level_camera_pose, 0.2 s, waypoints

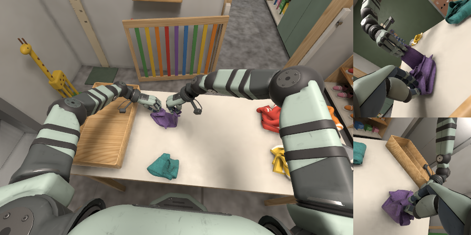R -12 598 397, -1 100 0, -100 -1 9, 0, tips 12 31 105, 18 43 106, 1 42 105, -11 38 102. L -104 666 452, 34 94 -2, -93 34 10, 5, tips 13 -30 104, 18 -48 105, 3 -49 106, -11 -49 102. Base. Head 5 58. Camera 687, 0 85 53, 100 0 0
R497650349499600500400499509000t500500500i500500500m500500500r500500500 L474667363534594498407534510005t500500500i500500500m500500500r500500500 B500500500 E500500

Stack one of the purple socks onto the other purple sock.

R494644349499600500400499509000t504530484i497481490m503492496r500501501 L474667363534594498406534509005i500499499m500499499
